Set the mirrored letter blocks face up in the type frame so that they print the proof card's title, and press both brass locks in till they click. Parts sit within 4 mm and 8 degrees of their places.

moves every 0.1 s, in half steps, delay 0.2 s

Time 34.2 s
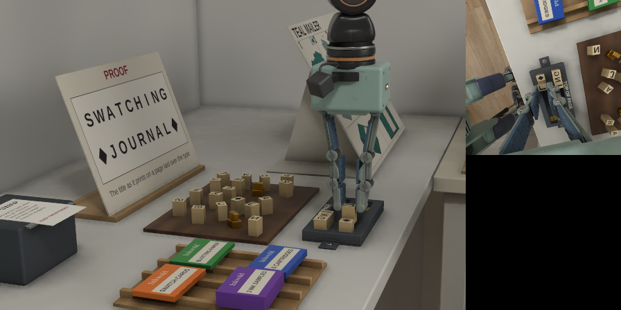C514 R537579506500600500407500538017e589438505

R499512496
R499506498
hold
hold
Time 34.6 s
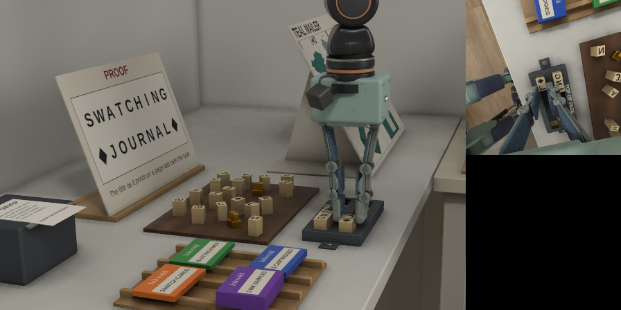C514 R537583506500600500407500538017e586440505

R500500500500500500510
R500500500500500500505
hold
hold
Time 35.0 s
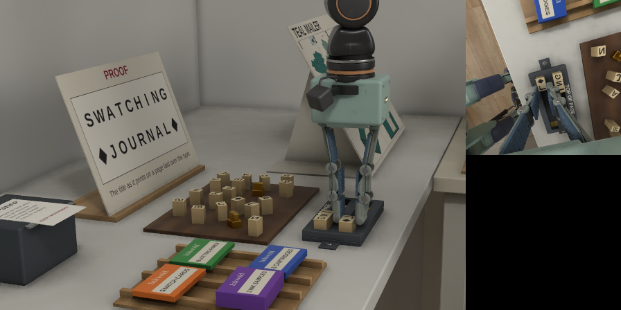C514 R537583506500600500407500538019e586440505

R500490500
R500470500
R490460508500494500500
R471464524500480500500
